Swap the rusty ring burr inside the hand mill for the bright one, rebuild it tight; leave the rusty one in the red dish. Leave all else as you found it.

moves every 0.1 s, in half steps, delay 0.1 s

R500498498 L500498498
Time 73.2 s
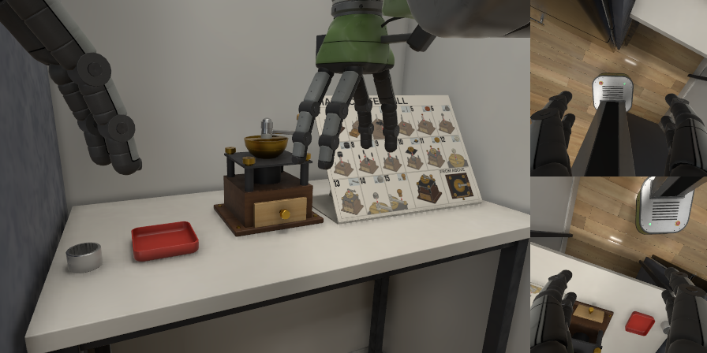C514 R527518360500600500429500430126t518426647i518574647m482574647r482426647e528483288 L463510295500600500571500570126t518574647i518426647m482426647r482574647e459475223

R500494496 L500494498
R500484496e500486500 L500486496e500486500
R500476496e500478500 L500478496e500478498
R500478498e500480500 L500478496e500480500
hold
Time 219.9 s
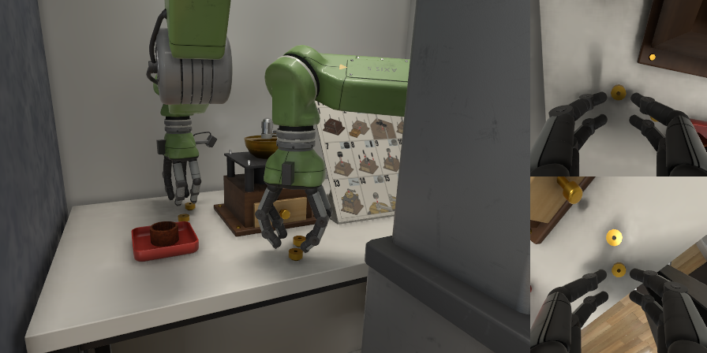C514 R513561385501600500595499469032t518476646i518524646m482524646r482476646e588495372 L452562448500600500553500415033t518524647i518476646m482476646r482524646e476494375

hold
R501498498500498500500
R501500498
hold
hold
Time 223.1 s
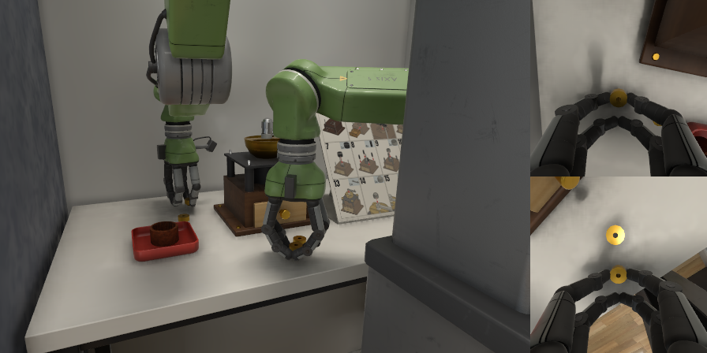C514 R513563386500600500598500480018t518483646i518517646m482507642r482494643e589494371 L453563448500600500553500415018t518516646i518482646m482493642r482506642e477495374

R523434561500434500500 L538414488
R533424576502422501500 L546402486
R539418585503412499500 L551398486t500489496i500516494m500503499r500497499
R542416589503406499500 L551402489
R542418589501408498500 L549418493m500502499
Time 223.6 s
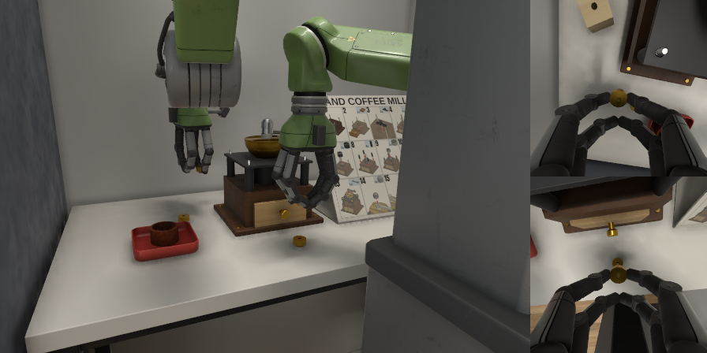C514 R520544404499600500590501544018t518483646i518517646m482507642r482495643e589486368 L463540445500600501553501415018t518517646i518482646m482493642r482506642e481494371

R537428586501418498500 L545444495i500515495r500498499
R531440580501428498500 L542468497t500490496m500501499
R521462569502444497500 L532488498i500514495r500499499
R514480558504458498500e475492522 L522498499t500490497m500501500r500499500
R508494537503474499500e482502517 Li500515495
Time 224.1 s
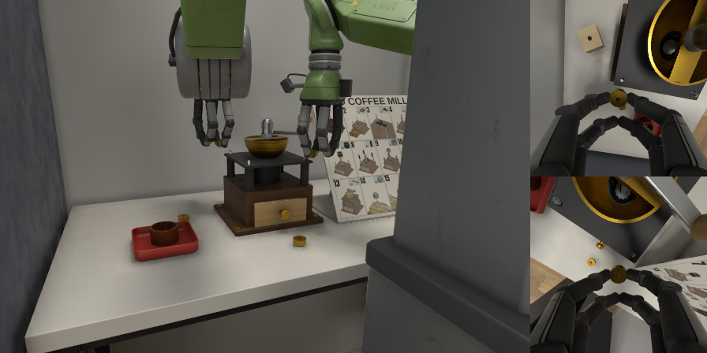C514 R528530424500600499547501588018t518483646i518517646m482507642r482495643e582478372 L473529444500600500553500415018t518517646i518482646m482493642r482507642e484492372

R504500521500486500500e489504510 Lt500488496i500517494m500503499r500496499
R502500508 Lt500490496i500514495m500502499r500498499
Lt500492497i500511496m500498500r500502500
R501498498503500499500 Lt500494498i500509498m500496502r500504502
Lt500495498i500507498m500495502r500506502
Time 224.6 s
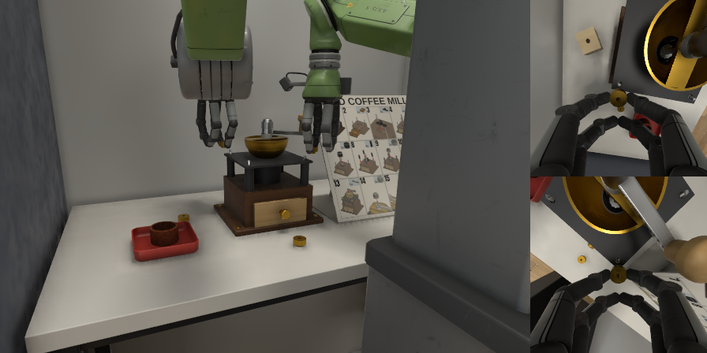C514 R529529429500600499538501592018t518483646i518517646m482507642r482495643e580478373 L474530444500600500553500415019t518517647i518482646m482492643r482507643e484492372

L501498498i500507498m500495502
Lt500496499i500506498m500496501r500504501
Lt500495498i500508497m500499500r500501500
Lt500492497i500513495m500505498r500495498
R497500498 L503498499t500490496i500515494m500508497r500492497
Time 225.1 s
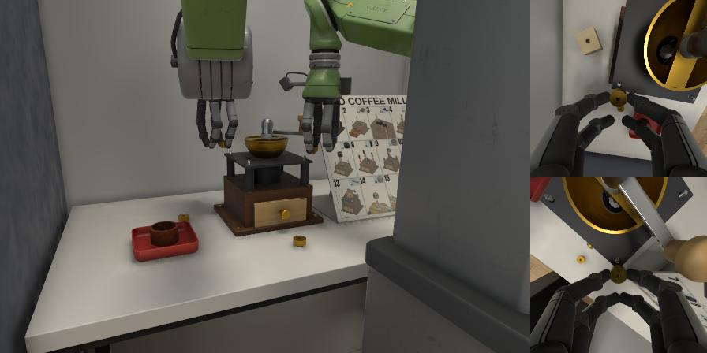C514 R529529429500600500538500592018t518483646i518517646m482507642r482495643e581479373 L474530444500600500553500415019t518517647i518482647m482487645r482513645e484492372

R487502502 L514500504t500488495i500517493m500509496r500491496
R478504505 L524502510i500516494m500505498r500495498
R484504504 L518504509t500490496i500515495m500502500r500498500
R493504500 L507504504i500514495m500501500r500499500
R499508497 L501506498t500491497i500513496m500501500r500499500
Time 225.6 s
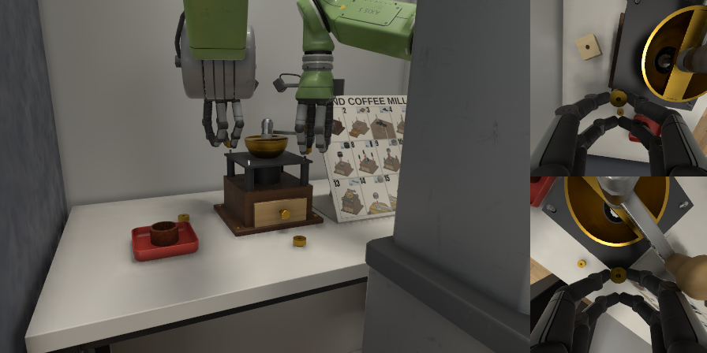C514 R525530430500600500538500592018t518483646i518517646m482507642r482495643e578479375 L477531446500600499553500415018t518516646i518482646m482493643r482507643e485492374

R499508497 L502508497t500492497i500512496m500498500r500501500
R501508498 L500510496t500494498i500510497m500497501r500503501
R499508497500506500500 L499508497502506501500t500495498i500508497m500496501r500504501
R498506492500536500500 L497504505502542501500t500494498i500509497
R495502490500568500500 L496500510500582500500t500493497i500511496m500501500r500500501
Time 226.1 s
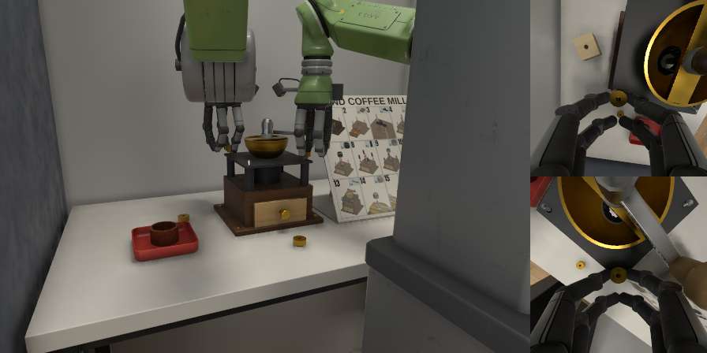C514 R525533430500600500542500591018t518483646i518517646m482507642r482495643e578481375 L477533446500600500550501413019t518517647i518482647m482490644r482510644e485493373

R491502488499588502500 L496500514500604500500t500490496i500516494m500506498r500495498
R490500489500592500500 L498500515500608500500t500488496i500518493m500508497r500492497
R489500491500590500500 L503498514500608500500
R488500493500584500500 L506498513500608500500t500489496i500516494m500503499r500497499
R491496495500554500500i500485495m500496499r500504498 L509500512500608500500t500491497i500513496m500499500r500500499
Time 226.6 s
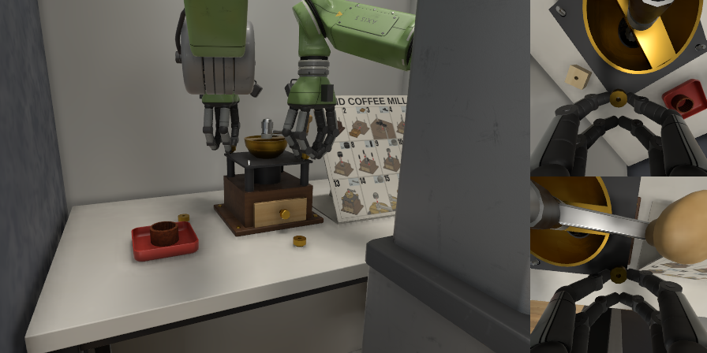C514 R523533428500600500593500537018t518484646i518517646m482507642r482495643e578485375 L477533450500600500462500408018t518516647i518482646m482493642r482506643e485490376

R498492496500522500500 L510500511500608500500t500493498i500510497m500497501r500503501
R501492498 L514498508502608501500t500495498i500508498m500495502r500505502
Rt501509496i500486495m500497499r500502499 L513498506502600501500i500507498m500495502r500505502
Rt500508497i500488496m500499500r500499500 L511494502500566500500t500495498
Rt500507497i500490497m500501500r500498501 L505490499t500494498i500510497m500500499r500499500
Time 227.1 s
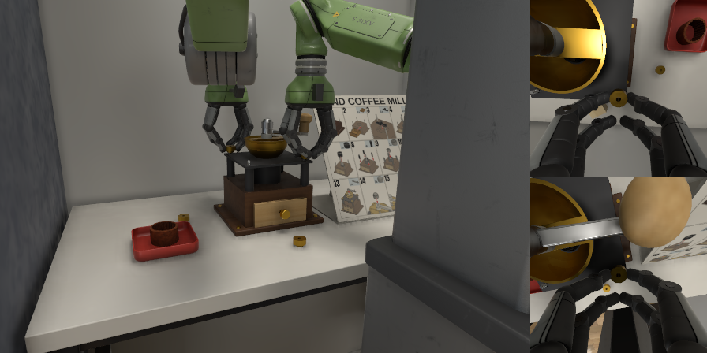C514 R522532427500600500598500521018t518483646i518517646m482507643r482494643e577485376 L479533453500600500403500474019t519517647i518482647m482488644r482511644e486487378

R499494497i500491497m500502500r500498501 L501490498t500491497i500514495m500505498r500495498
Rt500506498r500498501 Lt500489496i500516494m500508497r500492497
Lm500506498
Rt500508497i500488496m500498500r500502499 Lt500491497i500513495m500501500r500499500
Lt500493497i500510496m500497501r500503501
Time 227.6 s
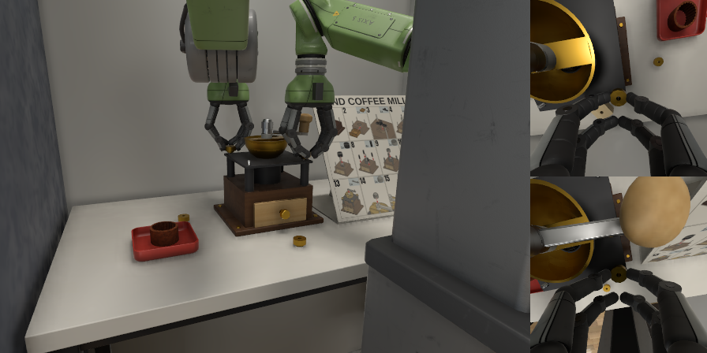C514 R522532427500600500598500521019t518483646i518518647m482508643r482492643e578485376 L480532453500600500402500478018t519517647i518482647m482492643r482507643e486487378

Rt500510496i500486495m500497499r500504498 Lt500494498i500508497m500495502r500505502
Rt500509497i500488496m500499500r500502500 Lt500495498i501506498m500494502r500506502
Rt500507498i500489497m500500501r500500501 Lt500496499m500495502r500505502
Rt500505499i500492498m500501501r500499501 Lt500497499i500504499m500498501r500502501
R501498498t500502499i500497499m500500499r500500499 Lt500499500i500502500m500501500r500499500
R501500498t500500499i500500499m500500499r500500499 L499500497t500500499i500499500m500502499r500498499
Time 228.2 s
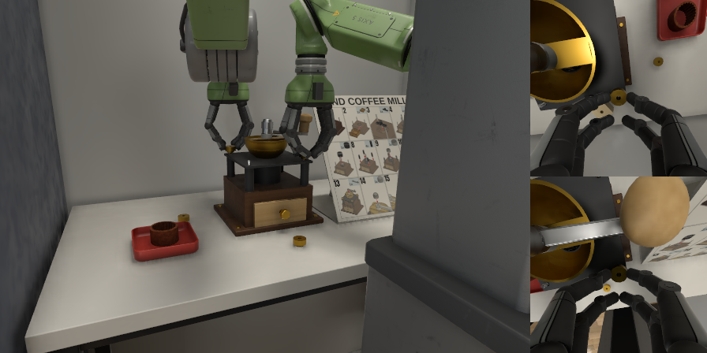C514 R522532427500600500598500521020t518483647i518519648m482508643r482493643e577485376 L480532453500600500402500478021t519518647i518481647m482487645r482512645e486487378

R501502498t500499499i500501499m500501499r500499499 L499502497t500501500m500501499r500499499
R501502498500494500500t500498500i500502500m500502500r500498500 L499504497500496500500t500502499i500498499m500499499r500501499
R507502500500466500500t500498500i500502500m500503500r500497500 L496504495500466500500t500503500i500498500m500498500r500502500
R512504500500436500500t500495500i500505500m500508501r500491501 L490504494500432500500t500506500i500495500m500493501r500507501
R513504501500418500500i500504499m500510502r500489502 L486502492500414500500t500504500i500497500m500492502r500509502
R511502505500414500500i500502500m500510503r500489503 L487502490500410500500m500492502r500508502
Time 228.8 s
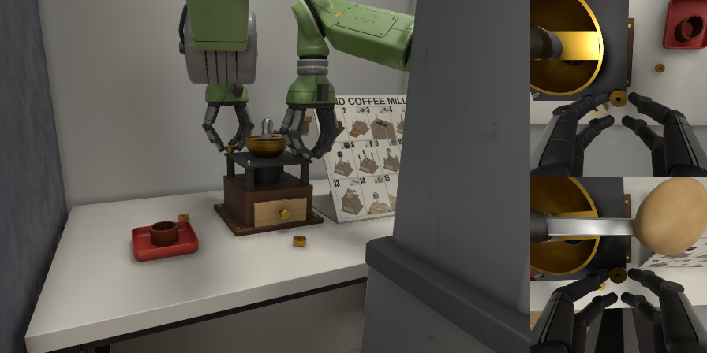C514 R523533428500600500587500549028t518478646i518523647m482514644r482487643e578483375 L478533453500600500414500450030t519523647i518477647m482484645r482515645e485488378

R512504507500414500500m500507502 L488502488500410500500r500506501
R513504506500420500500m500504501r500495501 L488504488500416500500m500497501
R524502496502448501500m500503501r500497501 L478502498502446501500
R533500485 L467500508500478500500
R527498486 L473496509500496500500m500499500
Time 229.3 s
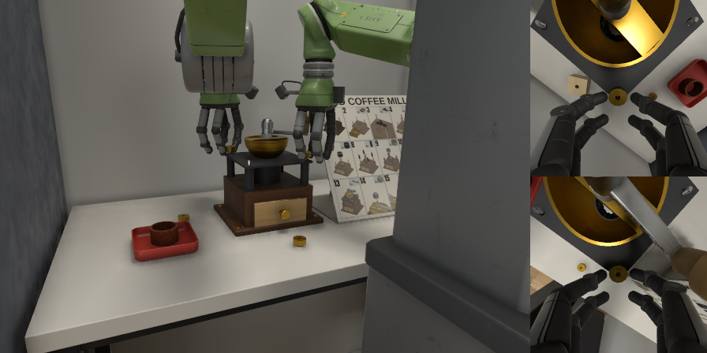C514 R528534429499600500543500590031t518477646i518524647m482523646r482477646e581481372 L474534451500600500461500408031t519524647i518476647m482477647r482523646e483490378

R511498493
hold
hold
hold
R505500499t500502500i500496500m500497500r500503500 L495500497t500497500i500503500m500503500r500498501
R511500502501500498500t500504500i500494500m500495500r500505500 L490500494t500495500i500506500m500505500r500496501
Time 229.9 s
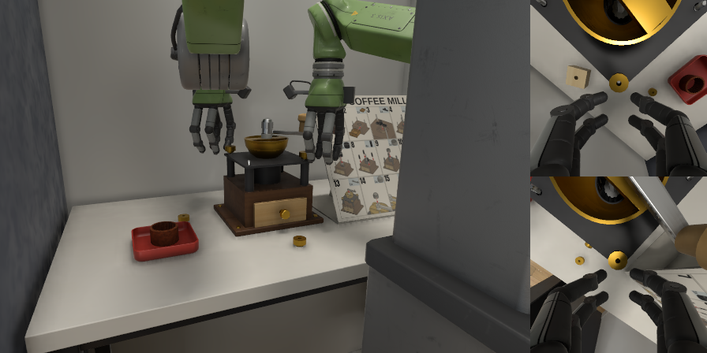C514 R530534428499600500543500590031t518477646i518524647m482523647r482477647e582481371 L471534453500600500461500408031t519524647i518476647m482477647r482523646e483489378

R513500506t500504500i500494499m500495500r500505500 L490498489t500495500m500505500r500496500
R510498511t500504500i500494499m500495500r500505500 L493498484t500495500i500506500m500505500r500494500
R506498513t500504500i500494500m500495500r500505500 L496498484t500495500i500506500m500505500r500494500e498500487
R506498513t500504500m500495500r500505500 L496500484t500495500i500506500m500505500r500495500e498500487
R506498513t500504500i500495500m500495500r500505500 L496498484t500495500i500506500m500505500r500494500e497500489
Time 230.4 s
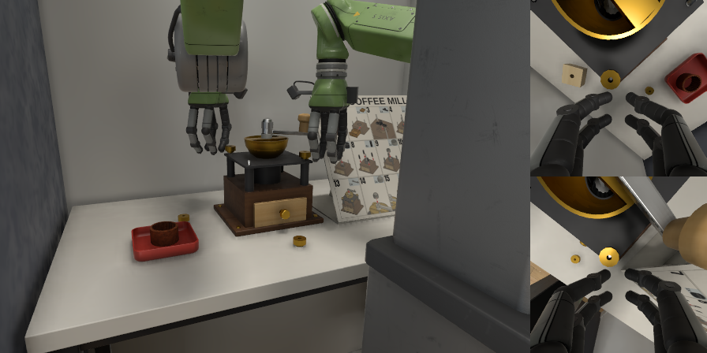C514 R533534430500600500543500590016t518483646i518515647m482516647r482484647e582480371 L469534450500600500461500408014t519515647i518485647m482484647r482516647e482490376

R503500514t500504500i500494500m500495500r500505500 L498500480t500495500i500506500m500505500r500494500e500506488
R491500518t500504500i500495500m500495500r500505500 L509500477t500495500i500506500m500505500r500494500e504506482
R481500516t500504500i500495500m500494500r500505500 L519498481t500495500i500506500m500505500r500494500
R474496489t500504500i500494500m500494500r500505500 L527498509t500495500i500505500m500505500r500494500
R469498455t501503501i500496500m500495500r500505500 L531500542t500496500i500503500m500505500
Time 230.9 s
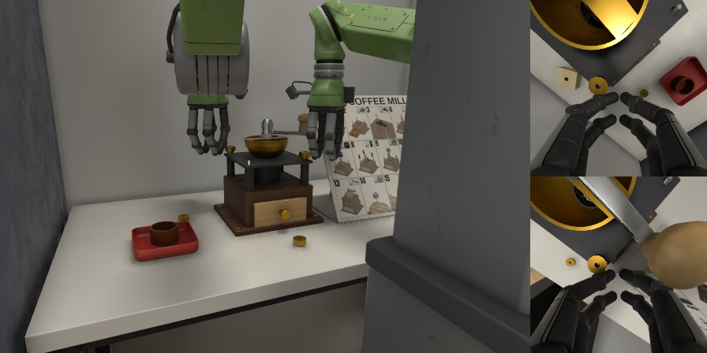C514 R531534434500600500543500590000t517492645i518508647m482508647r482491647e579480374 L470533446499600501462500408000t519508647i518495647m482491647r482508647e483491373

R464500436t501500502 L538502561t500494497i500503498m500506497r500493497
R464500433t502494503i500489495m500493497r500506497 L536502560t500490496m500507497r500493497
R489500460t503503498i500476489m500482491r500517491 L511502532t500488495i500508495m500511495r500488494
R515498491t501515492i500456478m500472483r500527484 L486500501t502481493i500510496m500513495r500487494
R531500530t500518489i500449471m500467478r500532479 L468500460t502478492i500508497m500514494r500486494
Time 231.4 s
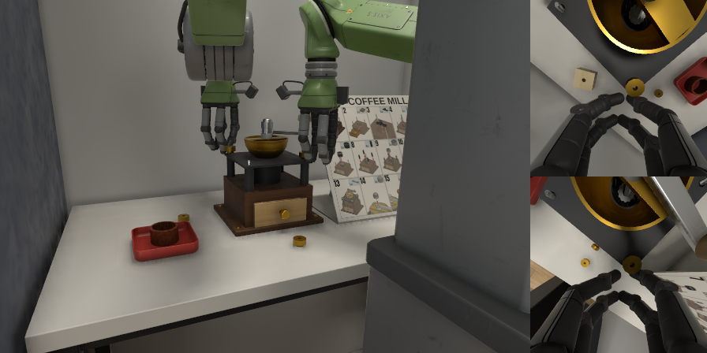C514 R528534424501600502544498590002t518500643i518519651m482505647r482494646e583480370 L474534457499600499461499408000t517513649i518502643m482494647r482505647e483486382

R533500558t500512493i500460475m500468479 L464498429t501484493i500509496m500515493r500485493
R514498558t500512493 L485498432i500511494m500516492r500484491
R489496533500498500500 L511498460r500484492
R476498493 L526500507t501483492i500513494m500517491r500482491
R474500458t500506496i500471483m500477486r500524486 L529500544t501489495i500504498m500509495r500491495
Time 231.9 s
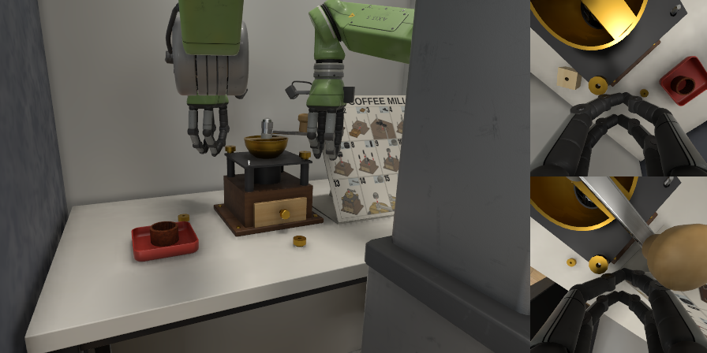C514 R530533434500600500543500590000t518503642i518509649m482504646r482495646e579480375 L471534445500600501461501408000t518510648i518500644m482494647r482505647e484491373

R472502438t500499500i500481491m500486493r500514493 L531500564t501493497i500498501m500504498r500495498
R472502431t501494502i500480491m500488493r500512494 L537502562
R488500451t502495502i500465482m500477485r500523486 L513502532t500492496i500497501r500495498
R509502485t502501500i500457474m500469479r500530480 L483500497t502478490i500510494m500516492r500484491
R527500528t500508495i500455473r500530480 L463502456t502467485i500520487m500525485r500475484
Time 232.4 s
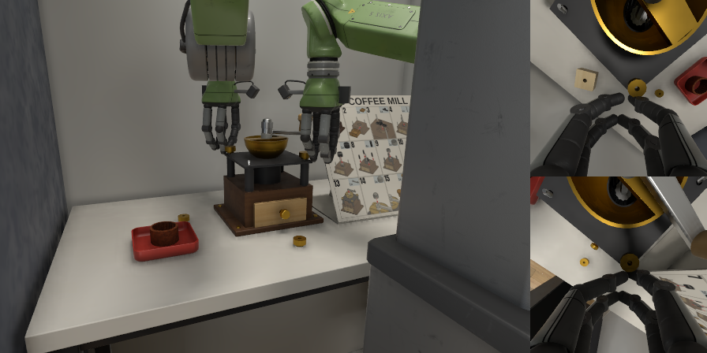C514 R528534424500600501544499590000t518505640i518515650m482505646r482495646e583480370 L475534457499600499460498408002t516518650i518500644m482493647r482505647e483487382

R532498562t500495503i500489495m500495498r500505498 L465498431i500519488m500526485r500474484
R516498562t500502501i500481491m500487494r500514494 L489500434t501477488i500521487m500527484r500473484
R492498535t500514493i500463476m500469480r500532480 L513498463t501476487i500523486m500528483r500472483
R478500494m500468479 L526500507t501475487i500524485m500529482r500471482
R474500458 L531500542t500481491i500516491m500521489r500479488
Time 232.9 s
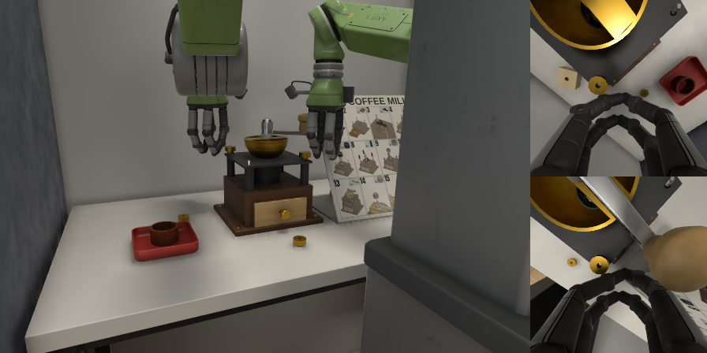C514 R530534434500600500543500590000t519504641i518510649m482505646r482495646e579480375 L471534446500600501461500408000t518509647i518500643m482494646r482504646e483491373

R472500438t500507497i500471483m500476486r500523487 L531500561t500488495i500505498m500511495r500489495
R471502433t500502499i500470484m500478488r500521488 L535502561t500493497i500495502m500503499r500497499
R489500453t502501498i500459476m500471481r500528481 L512502533m500503498r500498498
R510500483t502501499i500453473m500467479r500531480 L477500495t501488494i500508495m500515493r500486492
R526500527t501505496 L452498452t501479488i500521486m500526484r500474483
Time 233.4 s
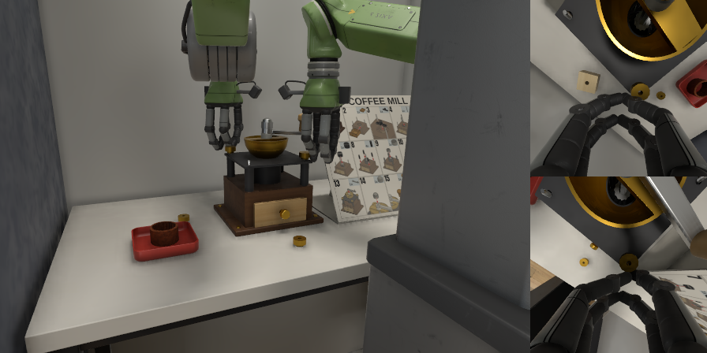C514 R529534424500600501544500590000t518507640i518515650m482505646r482496646e584480370 L476534458499600499461499408000t518508647i518499644m482493646r482505646e484487382

R530498558t500490506i500492497m500500501r500499501 L457498425t501476486i500526483m500530481r500470480
R515498560 L485500432
R494498536t500504498i500473485m500480488r500520489 L515500464t500475486r500470481
R482500496t500512494i500465478m500470481r500530482 L531500510m500530482
R476500459t500515491i500462475m500468478r500532479 L533500546t500482490i500518491m500522488r500478488
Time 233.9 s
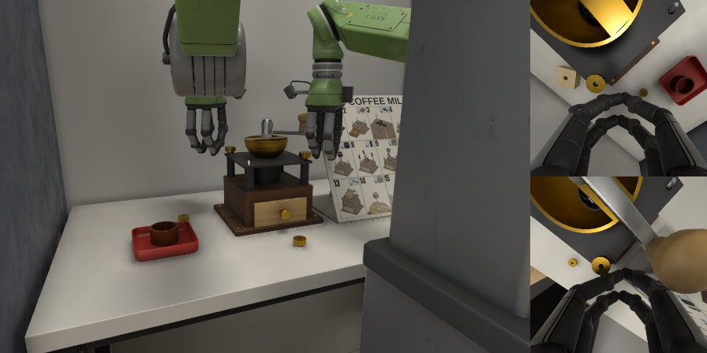C514 R530533434500600500543500590000t518502642i518510649m482505646r482495646e579480375 L470534445500600501461501408000t518508647i518500643m482494645r482504645e483491373

R472500438t500508495i500471483m500476486r500524486 L532498562t500488494i500507497m500512494r500488494
R471502433t501496501i500480491m500488494r500512494 L536502560t500493497i500495502m500502499r500497499
R488502451t502498500i500467483m500479487r500521487 L512502531t500496498m500502499r500498499
R511500486t502505497i500454473m500466478r500532478 L476500493t501488494i500508495m500514493r500486493
R526500527i500454473r500532479 L453498450t501480489i500521487m500526485r500474484
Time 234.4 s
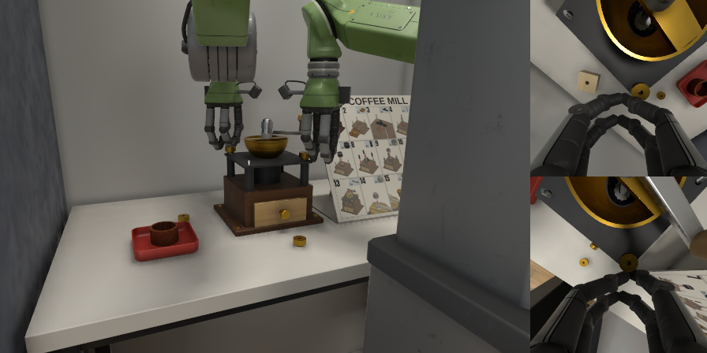C514 R529534424500600501544499590000t518506640i518513650m482505646r482495646e584480370 L476534458499600499461499408000t518508647i518498644m482493646r482505646e484487382

R530498558t500512494i500462476m500469480r500530480 L458498427t501476486i500526483m500530480r500470480
R516498559r500531480 L486500435i500525484m500530481
R493498538i500463475 L516500466
R480500497m500469479 L531500510t500475486i500525485r500470481
R476500459 L533500546t500482491i500518491m500522488r500478488
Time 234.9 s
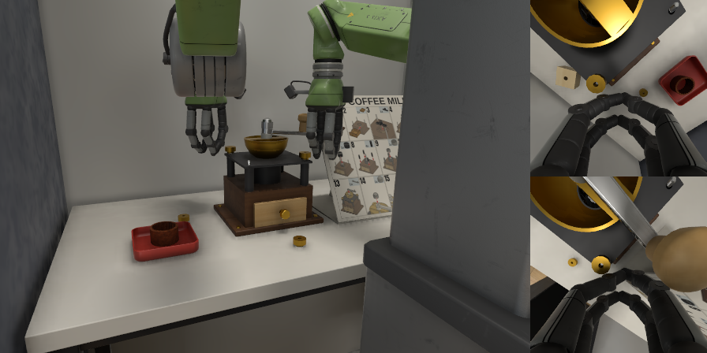C514 R530534434500600500543500590000t518504641i518510649m482505646r482495646e579480375 L471534445500600501461501408000t518508647i518500643m482494645r482504645e483491373

R473500437t500507497i500471483m500477487r500523487 L532498562t500488494i500507497m500512494r500488494
R472502431t501497502i500478490m500486493r500513494 L534502559t500494497i500495502m500502499r500498499
R490500452t502494503i500469485m500481489r500518490 L512502531t501496498m500502499
R511500486t502502498i500452472m500467478r500532479 L478500494t501489494i500508495m500514493r500486492
R526500527t500508494m500466478 L453500450t501480489i500521487m500526485r500474484
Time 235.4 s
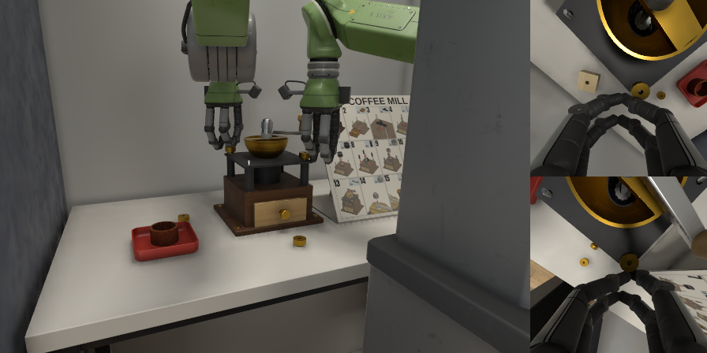C514 R529534424500600501544499590000t518506641i518514650m482505646r482495646e584480370 L476534458499600499461499408000t518508647i518498644m482493646r482505646e484487382

R530498558t500492504i500494497m500500501r500500501 L456498426t500476487i500526484m500530481r500470481
R515498560 L486500435
R495498542t500505498i500475486m500481489r500519490 L515500460
R492500521t500515492i500463476m500468479r500532479 L520500482m500530482
Rt500518490i500463476m500467478r500533478 L512498496t500482490i500518490m500522488r500479488
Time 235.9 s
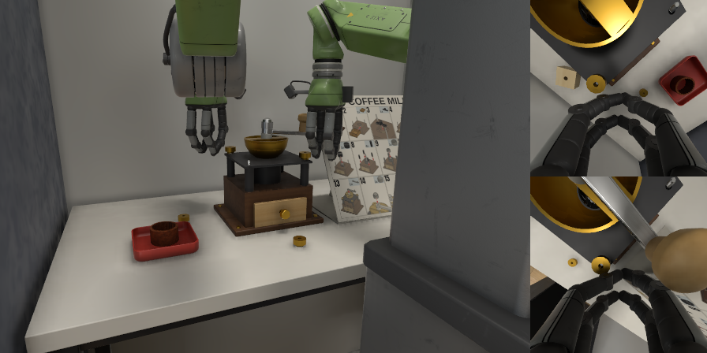C514 R530534435500600500543500590000t518500644i518509649m482505647r482495647e578480375 L470534444500600501461501408000t518508647i518499643m482494645r482504645e483492371

Rt500510494i500471483m500476486r500524486 Lt500489495i500508497m500512495r500488495
R499498497t500502498i500482491m500487493r500513493 Lt500496498i500499501m500502499r500498499
Rt500495501i500491496m500496498r500504498 Lt500497498i500498501m500502499r500498499
Ri500492496m500496498r500504498
Rt500497501m500496498r500504498
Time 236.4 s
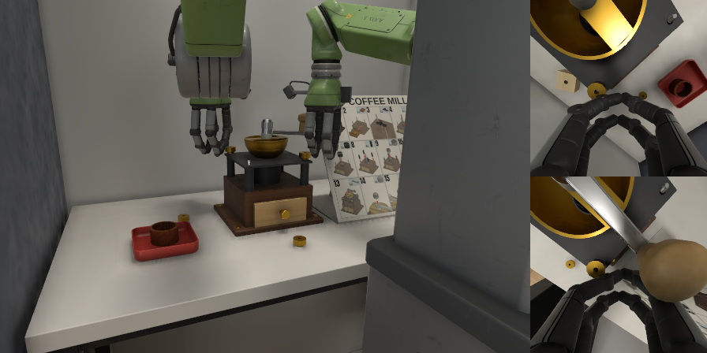C514 R531534435500600500543500590000t518498644i518509649m482506647r482494647e579480375 L471534445500600500461500408000t518509647i518497644m482493646r482506646e483492371

R498500499i500493497 L500500500
hold
Ri500494497
Rm500496498r500504498
Rt500499500
R495498485e502508497 L507500511e501506514
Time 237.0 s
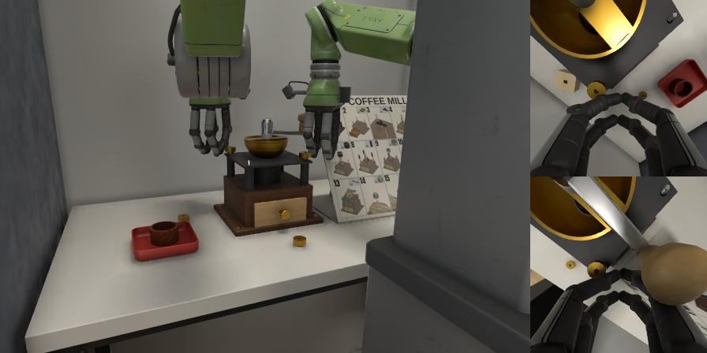C514 R530534435500600500543500590000t518496644i518508648m482506647r482494646e578480375 L471534445500600500461500408000t518509647i518497644m482493646r482506646e483492371

R485498460m500496498 L518500537i500499500
R474500439 L526498558t500496498i500497501
R467502428t501500500i500482491m500486492r500514492 L535500566t500495498
R477500439t501500500i500467481m500475484r500525484 L526504546
R499498467t502500501i500456474m500467479r500531479 L493500515t501492497i500503499m500508496r500491496
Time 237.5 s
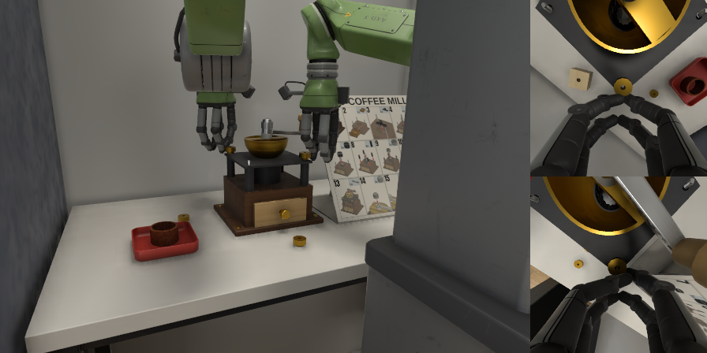C514 R528534425500600501544499590000t517510635i518517650m482506646r482495646e583481371 L476534457499600499461499408000t517510647i518497643m482493646r482506646e484488383

R516500508t501506497i500454474r500531480 L461498472t501484492i500517491m500520489r500480489
R527498544t500508496i500462476m500470481r500529481 L451498435t501477487i500527483m500530481r500470480
R522498560i500464477r500530481 L472500427i500527483
R505498550t500512494m500470481 L504498448t501478488
R488500519i500464476r500531481 L526498488t500477488i500527484m500530482r500471482
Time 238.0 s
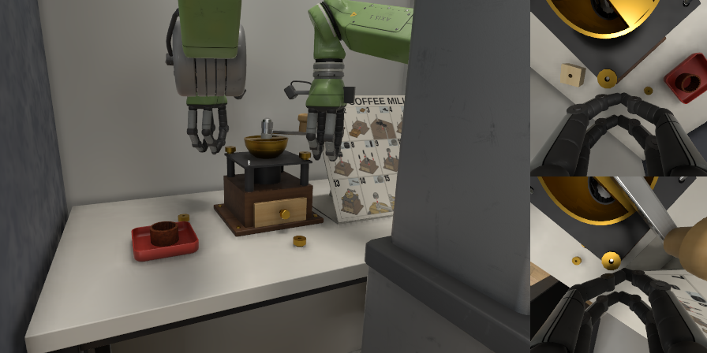C514 R531534432500600500543500590000t518503640i518509649m482505645r482495645e579481374 L468534446500600501461501408000t518507646i518498643m482494645r482504645e483493373

R479500477t500512494 L533500530t500481490i500523487m500526485r500474485
R474500447t500509495i500467480m500473484r500527484 L532500555t500488494i500515493m500516492r500484492
R469500432t500501499i500476487m500482490r500518490 L536500564t500493496i500501500m500506497r500493497
R479500438t501495502i500473487m500484491r500516491 L524502545t500495498i500496502m500501499r500498499
R500496462t502497503i500456476m500470482r500529482 L493498512t501493497i500501499m500508497r500492496
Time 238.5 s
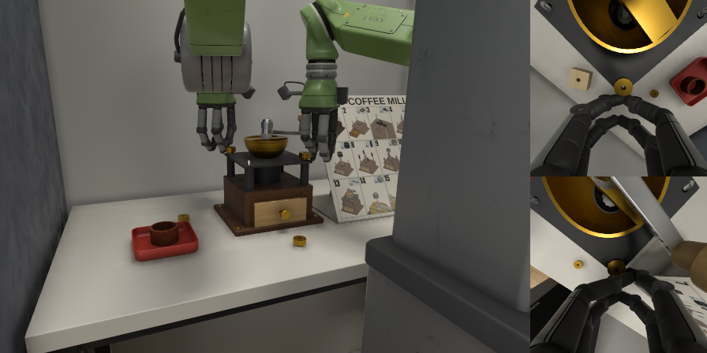C514 R528534426501600501545499590000t516514634i518518650m482505646r482495646e582481371 L476534457500600499461499408000t517509647i518500643m482493646r482505646e484488383

R517498506t501503500i500453473m500467479r500532480 L459498471t501484492i500515492m500520489r500480489
R527498544t501508496m500466479r500532480 L449498434t500477486i500526483m500531481r500470480
R522498563t500492505i500494497m500501501r500500501 L469502427t500476487
R505500553m500501501 L504500448r500471481
R488500519t500501500i500479489m500485493r500516493 L528500489
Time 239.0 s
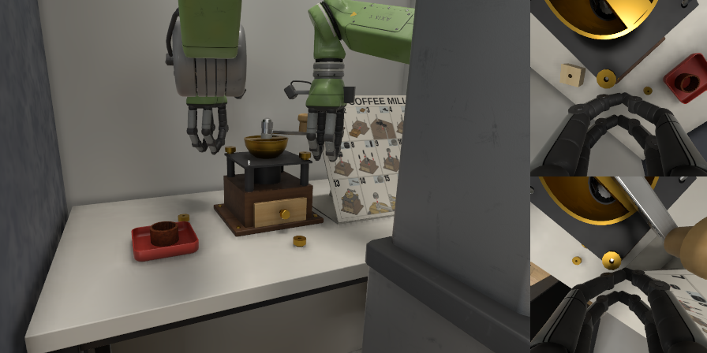C514 R531534432500600500543500590000t518503642i518511650m482506647r482494647e579481374 L468534446500600501461501408000t518508647i518499643m482494645r482504645e483493373

R478500475t500513492i500463476m500469480r500532480 L535500531t500479488i500522487m500526485r500474484
R475500445t500514492i500466479m500471482r500529482 L532498555t500486493i500513494m500516492r500483491
R468502429t501502498i500476487m500482490r500518490 L534500563t500492496i500500501m500506497r500494497
R478502437t501500499i500468483m500478487r500522487 L524504545t500494497i500495502m500502499r500498499
R499498464t502501500i500453473m500466478r500533478 L494500513t501492497i500501499m500508497r500493497
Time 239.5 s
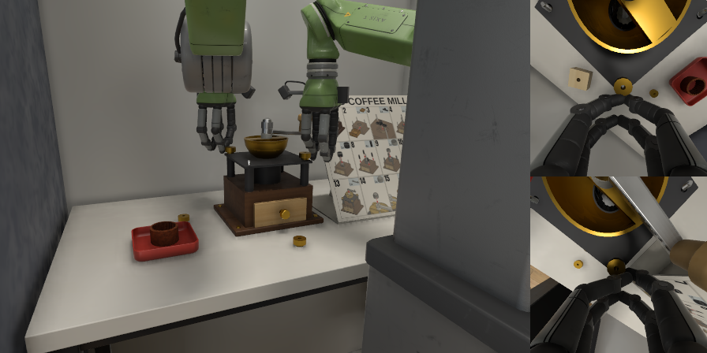C514 R528534426501600501544499590000t516513635i518518651m482505647r482495647e582481371 L476534457499600499461499408000t517509647i518501643m482493646r482505645e484488383

R517498506 L461498472t501484492i500515491m500520489r500480489
R528498545t501506497i500454473 L450498437t501476486i500526483m500530480r500470480
R523498561t501491505i500492496m500501500r500500501 L471500428m500530481r500470481
R504500551m500501500r500501500 L505500447i500525484
R488500516t500494504i500488494m500494498r500506498 L526498488t500476486
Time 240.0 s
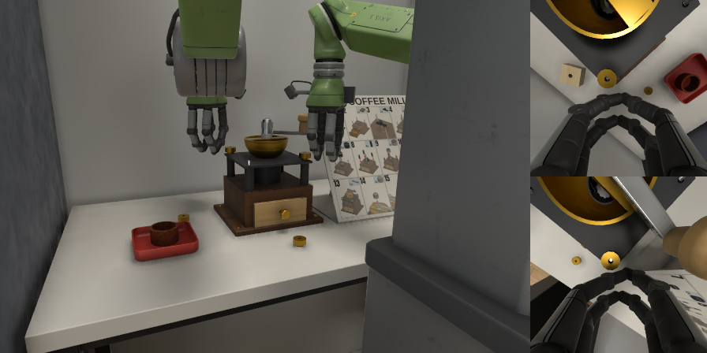C514 R531534432500600500543500590000t518503642i518511650m482506647r482494647e579481374 L468534446500600501461501408000t518508647i518499643m482494645r482504645e483493373

R478500475t500512494i500464478m500469481r500530481 L533500530t500479488i500522487m500526485r500474484
R474500447t500511494i500466479m500470482r500529482 L531500557t500486493i500513494m500517492r500484491
R469500432t500498501i500481491m500486493r500513493 L534500563t501492496i500501500m500507497r500494497
R478502437t501492503i500479491m500489494r500511494 L524502545t501494497i500495502m500502499r500499499
R498498461t502499500i500455475m500468480r500531480 L493500512t501492497i500501500m500508497r500492497
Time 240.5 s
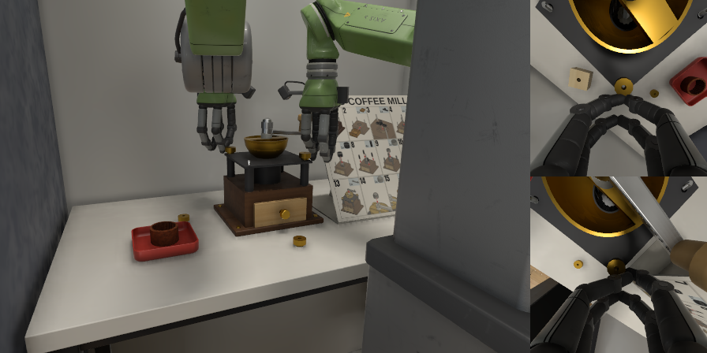C514 R528534426501600501544499590000t516513636i518518651m482505647r482495647e582481371 L476534457499600499461499408000t517509647i518501643m482494645r482505645e484488383

R517498506t502507497i500452472m500465478r500534478 L459498471t500484492i500515492m500520489r500480489
R528498545t500511494m500465478r500534478 L451498435t500476487i500526484m500530481r500470481
R522498563t500492503i500495497m500501500r500501500 L471500428r500470481
R504500551t500492504i500494497m500501500 L504500448
R487500518t500504499i500475487m500482490r500520490 L526500488t500475486m500530482
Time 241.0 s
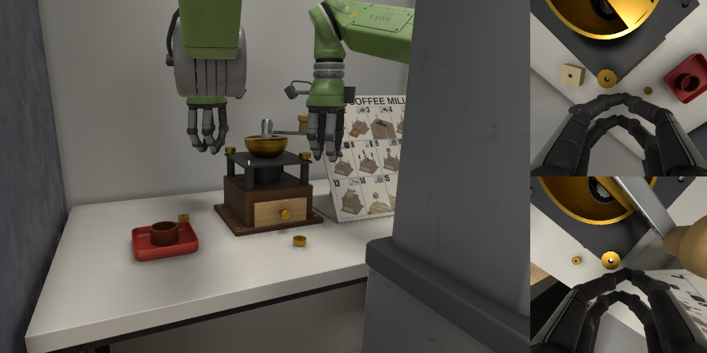C514 R531534432500600500543500590000t518502643i518510650m482506647r482494647e579481374 L468534446500600501461501408000t518509647i518500643m482494645r482504645e483493373

R480500476t500516491i500462475m500466478r500533478 L534500528t500478488i500521487m500526485r500474484
R475500445t500509495i500473484m500477487r500523487 L532498555t500485493i500512494m500517492r500484492
R468500429t501498501i500483492m500489495r500511495 L534500563t500492496i500501500m500506497r500494497
R478502437t501492503i500481492m500491495r500509495 L524502545t500495497i500495502m500502499r500498499
R499498464t503500500i500455475m500468480r500531480 L493500512t501492496i500502499m500508496r500492496
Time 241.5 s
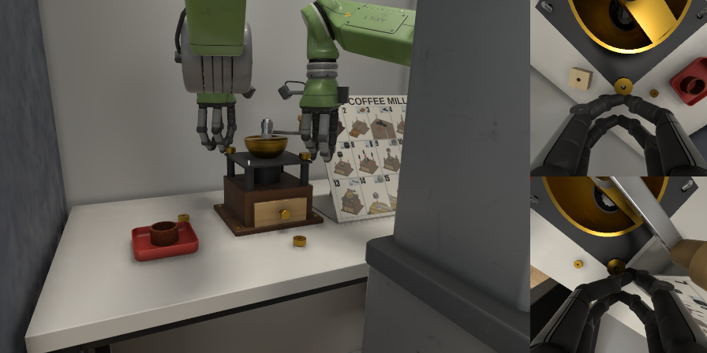C514 R528534426501600501544499590000t516513636i518518651m482506647r482495647e582481371 L476534457499600499461499408000t517508647i518500643m482493646r482505646e484489383

R517500506t501508495i500451472m500464477r500534478 L461500472t501484492i500515492m500520489r500480489
R527498544t500512493m500465478 L451500435t501476487i500525484m500530481r500470481
R522498563t500492503i500495497m500501500r500501500 L471500428i500526484r500470481
R505498553t500494502i500491495m500497498r500504498 L502500447
R488500516t500504499i500477488m500483491r500518491 L526498488t500475486m500530482
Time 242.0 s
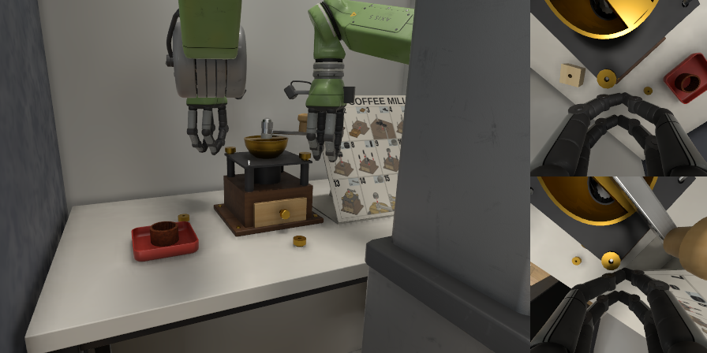C514 R531534432500600500543500590000t518501643i518510650m482506647r482494647e579481374 L468534446500600501461501408000t518508647i518500643m482494645r482504645e483493373

R478500475t500517491i500462475m500466478r500534478 L534500528t500478488i500521487m500526485r500474484
R475500445t500513493i500466479m500471482r500529482 L531498557t500485493i500512494m500517492r500484492
R469500432t500499500i500481490m500487493r500513493 L534500563t500492496i500501500m500507497r500494497
R477502434t501491504i500482493m500492496r500508496 L526502549t500495497i500495502m500502499r500498499
R495498455t503500500i500455476m500468481r500531481 L496500521t501492496i500502499m500508496r500492496
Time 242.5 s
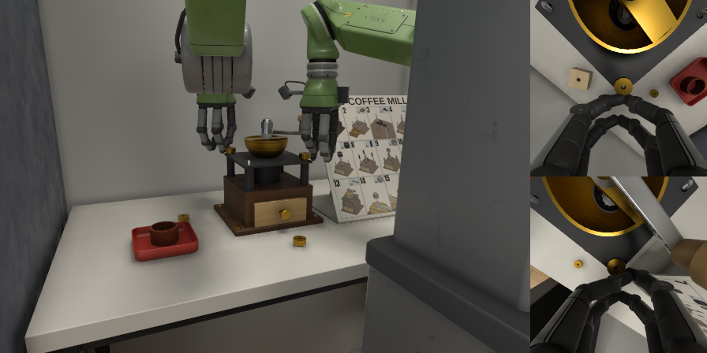C514 R528534426501600501544499590000t516512636i518518651m482505647r482495647e582481371 L476534457499600499461499408000t517508647i518500643m482494646r482505646e484489383

R504498479t502508495i500451472m500465478r500534478 L472498499t501484492i500515492m500520489r500480489
R499498486t500493503i500484494m500494498r500505498 L476498493t501476486i500525484m500530481r500470480
Rt500492503i500495497m500501500r500501500 Li500525484r500470481
Rt500499501i500484492m500490495r500511495 L502500501t500475486
Rt500514492i500465478m500470481r500531481 Li500525485m500529482
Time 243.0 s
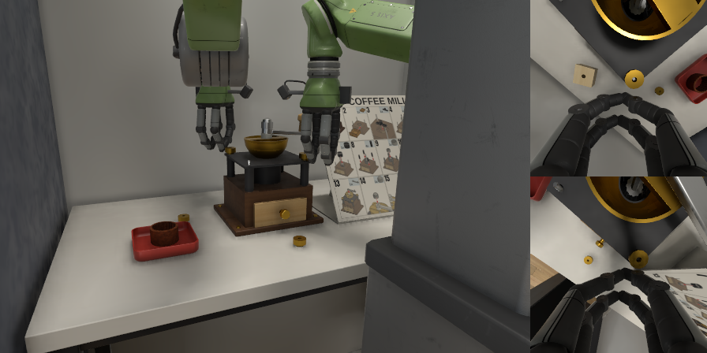C514 R527533421500600500543499590000t518500644i518510649m482506647r482494647e584481370 L472534457500600500461500408000t518508647i518500643m482494645r482504645e483488383

Rt500518490i500462475m500466478r500534478 Lt500478489i500521488m500526485r500474485
R503500499t500513493i500468480m500473483r500527483 Lt500486493i500512494m500516491r500483491
Rt500504497i500478487m500482490r500518490 Lt500493496i500502499m500506497r500493497
Rt500497501i500488494m500492496r500507496 Lt500496498i500498501m500502499r500498499
Rt500495501i500492496m500496497r500503497 Lt500497498i500498501m500502499r500499499
